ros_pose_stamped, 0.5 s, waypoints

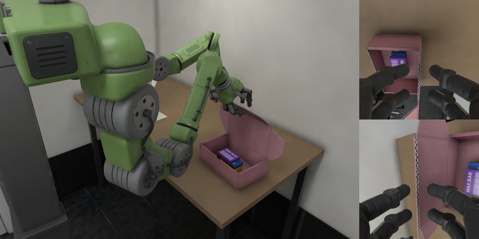R 614 -22 1075, 67 0 -74, -74 1 -67, 20, tips 18 -18 146, 18 18 147, -18 19 146, -18 -18 147. L 685 169 1015, -2 -40 -91, 100 -1 -2, 24, tips 18 20 147, 18 -20 146, -18 -20 146, -18 20 146. Base. Camera -99 -679 1541, 48 73 -49, 83 -55 0
right_pose: {position: {x: 0.6138, y: -0.0223, z: 1.0747}, orientation: {x: -0.657, y: 0.663, z: -0.254, w: 0.253}}
right_gripper: {position: 0.0204}
right_thumb: {thumb_x: 0.0182, thumb_y: -0.0183, thumb_z: 0.1464}
right_index: {index_x: 0.0184, index_y: 0.0181, index_z: 0.1467}
right_middle: {middle_x: -0.0184, middle_y: 0.0189, middle_z: 0.1464}
right_ring: {ring_x: -0.0184, ring_y: -0.0178, ring_z: 0.1465}
left_pose: {position: {x: 0.6850, y: 0.1689, z: 1.0151}, orientation: {x: 0.694, y: 0.690, z: -0.153, w: 0.140}}
left_gripper: {position: 0.0238}
left_thumb: {thumb_x: 0.0183, thumb_y: 0.0199, thumb_z: 0.1467}
left_index: {index_x: 0.0184, index_y: -0.0199, index_z: 0.1465}
left_middle: {middle_x: -0.0184, middle_y: -0.0196, middle_z: 0.1463}
left_ring: {ring_x: -0.0184, ring_y: 0.0198, ring_z: 0.1464}
base: {forward: 0.0000, left: 0.0000, turn_left: 0.000}

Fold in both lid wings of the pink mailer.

right_pose: {position: {x: 0.6167, y: -0.0646, z: 1.0823}, orientation: {x: -0.672, y: 0.677, z: -0.184, w: 0.236}}
right_gripper: {position: 0.0245}
right_thumb: {thumb_x: 0.0182, thumb_y: -0.0204, thumb_z: 0.1465}
right_index: {index_x: 0.0184, index_y: 0.0202, index_z: 0.1467}
right_middle: {middle_x: -0.0184, middle_y: 0.0193, middle_z: 0.1463}
right_ring: {ring_x: -0.0184, ring_y: -0.0200, ring_z: 0.1465}
left_pose: {position: {x: 0.6857, y: 0.1693, z: 1.0144}, orientation: {x: 0.694, y: 0.690, z: -0.153, w: 0.139}}
left_thumb: {thumb_x: 0.0183, thumb_y: 0.0192, thumb_z: 0.1468}
left_index: {index_x: 0.0184, index_y: -0.0196, index_z: 0.1472}
left_middle: {middle_x: -0.0184, middle_y: -0.0204, middle_z: 0.1471}
left_ring: {ring_x: -0.0184, ring_y: 0.0199, ring_z: 0.1463}
base: {forward: -0.0002, left: 0.0000, turn_left: 0.000}
